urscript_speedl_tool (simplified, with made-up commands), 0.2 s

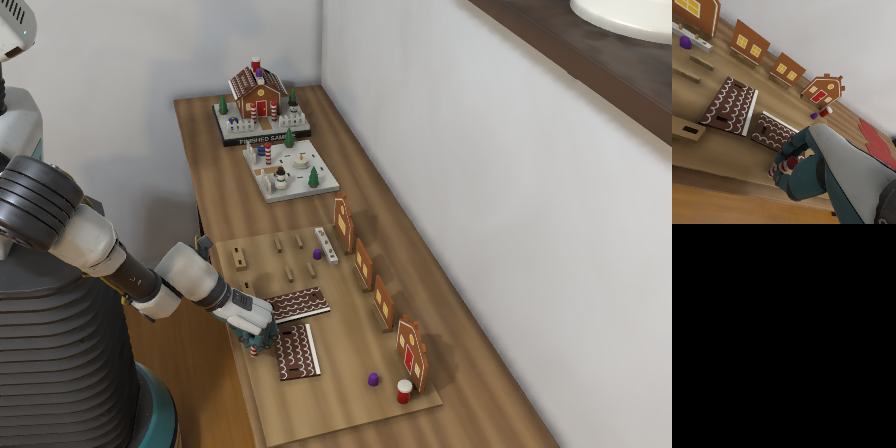R -124 911 830, 0 100 0, 100 0 4, 6, tips 16 37 123, 23 58 125, 6 59 125, -9 40 60, -21 39 55. Base. Camera 955, 2 60 80, 100 -3 0

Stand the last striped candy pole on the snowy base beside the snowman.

speedl(in_tool([0.001, 0.000, -0.006, 0.00, 0.00, 0.00]), a=5)
rq_move(255)
set_thumb([0.000, 0.000, 0.000])
set_index([0.000, 0.000, 0.000])
set_middle([0.000, 0.000, 0.000])
set_ring([0.000, 0.000, -0.005])
set_little([-0.003, 0.000, -0.008])
set_base([0.000, 0.000, 0.00])
